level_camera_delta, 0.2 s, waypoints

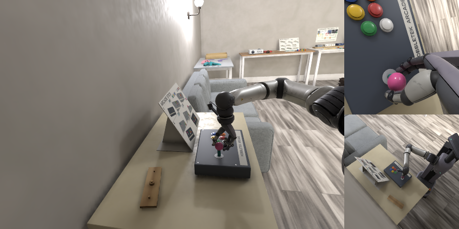R 161 443 714, -54 84 -10, 82 55 15, 39, tips 13 13 105, 20 65 105, 6 65 105, -8 34 55. Base. Camera 553, -3 37 93, 100 9 0

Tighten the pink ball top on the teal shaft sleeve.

R500501500500422500500t500501500i500500500r500500499 B500501500
